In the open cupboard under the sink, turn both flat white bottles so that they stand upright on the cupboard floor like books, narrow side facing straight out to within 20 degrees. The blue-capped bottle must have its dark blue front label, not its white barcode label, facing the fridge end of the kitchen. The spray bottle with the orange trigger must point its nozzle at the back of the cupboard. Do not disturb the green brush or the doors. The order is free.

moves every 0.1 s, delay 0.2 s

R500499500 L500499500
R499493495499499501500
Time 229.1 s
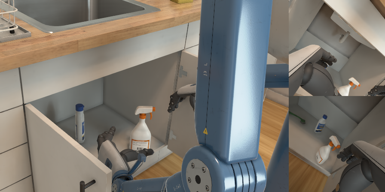C531 R560707557499600500428499569136t521485675i530648677m506649678r482650673l460647646e675604491 L501690482543523588587514454136t521515675i530352677m506351678r482350673l460353646e543606353

R496484488497497503500
R493473480494494505500 L501499499
R490465475491491507500
R488459471490490508500
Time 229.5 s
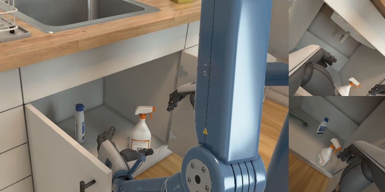C531 R559703553496600497426499567136t521485675i530648677m506649678r482650673l460647646e678603492 L501690482543523587587514454136t521515675i530352677m506351678r482350673l460353646e543606353

R487458469489490509500
R487457468488490509500
R487457469487490508500
R486457469487490507500
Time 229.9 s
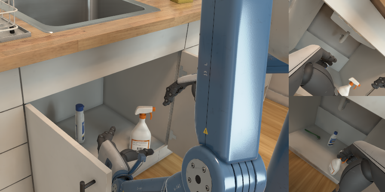C531 R553686540487598483417499556136t521484675i530648677m506649678r482650673l460647646e688596504 L501690482543523587587514454136t521515675i530352677m506351678r482350673l460353646e543606353

R486457469487490507500
R486457469487490506500
R486457469486490506500
R486457469486490506500
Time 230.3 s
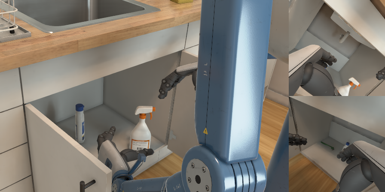C531 R547669526481592465410499544136t521484675i530648677m506649678r482650673l460647646e693590520 L502690482543523587587514454136t521515675i530352677m506351678r482350673l460353646e543606353

R485457469486490505500
R485457469486490505500
R485458469486490504500
R487463473488491504500
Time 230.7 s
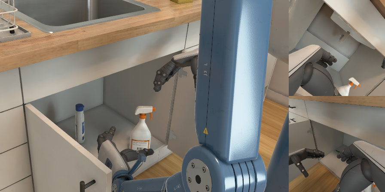C531 R541651512482583447405499531136t521484675i530648677m506649678r482650673l460647646e691585535 L502690482543523587587514454136t521515675i530352677m506351678r482350673l460353646e543605353

R489470478490493503500
R493480486493496502500
R496490494496498501500
hold
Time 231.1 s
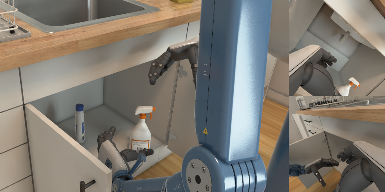C531 R536636501485573433402498520136t521484675i530648677m506649678r482650673l460647646e685584544 L502690482543523587587514454136t521515675i530352677m506351678r482350673l460353646e543605353

hold
hold
hold
hold
R501499499
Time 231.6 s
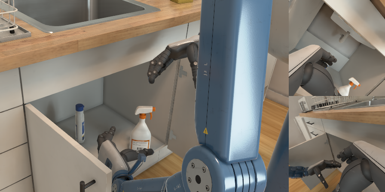C531 R536635501486571431402498519136t521484675i530648677m506649678r482650673l460647646e684584545 L502690482543523587587514454136t521515675i530352677m506351678r482350673l460353646e543605353

hold
R500499499
R500499499
hold
R502499501500501500500 L502499502t500498501i500502501m500502500r500502500l500501501
R509496509500504500500 L508497510496501502500t500495501i500505501m500506500r500506500l500504502
R518494520500509500500 L515494521492502503500t500492501i500508501m500509500r500509500l500506503
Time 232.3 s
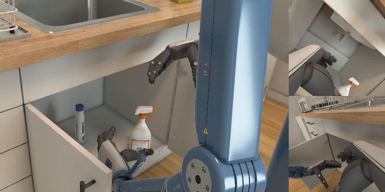C531 R536635501485571431402498519136t521484675i530648677m506649678r482650673l460647646e684584545 L502690482543523587587514454136t521515675i530352677m506351678r482350673l460353646e543605353

R528491531501514501500 L523491532488504505500t500490501i500508500m500510500r500510500l500507503
R533490537501516501500 L528489539486505507500t500490500i500504498m500510500r500510500
R533490537501516501500e541457501 L528489540486505508500t500490500m500511500r500510500
R530491534500515501500 L526490537486504507500t500490500i500503499m500511500r500511500l500503502
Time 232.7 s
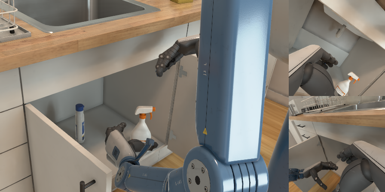C531 R544632511475572435406497534136t521484675i530649677m506649678r482650673l460647646e694577544 L509689492545536582585512448121t522505677i530364680m506362678r482361673l460361649e543605351

R528491532500514501500 L525491535487504507500t500489500i500506500m500511500r500511500l501505503
R527491532501514500500 L525491534488505507500t500489500i500509500m500511500r500511500l501508504
R527491531501514500500 L524490534488505508500t500489500i500510500m500511500r500511500l501505502
R528491531501515500500 L523492535488505508500t500490500i500511500m500511500r500511500l500505502
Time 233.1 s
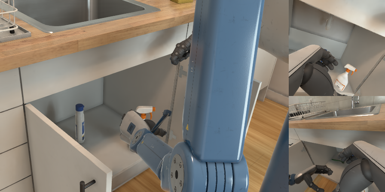C531 R556628526460571442416496553136t521484675i530649677m506649678r482650673l460647646e711560543 L521686507545555570580509441098t522492677i530370678m506376678r482375673l461365652e536605351

R529491533501515500500 L523494536488505508500t500491500i500511500m500510500r500511500l500506501
R531491536501516500500 L519499537487506509500t500491500i500511500m500510500r500510500l500508501
R533490538501517500500 L514505539486507511500t500492500i500511500m500505500r500505500l500510500
R535492540501518500500 L508512540486508512500t500502500i500501500m500501500r500503500l500509500e464506561
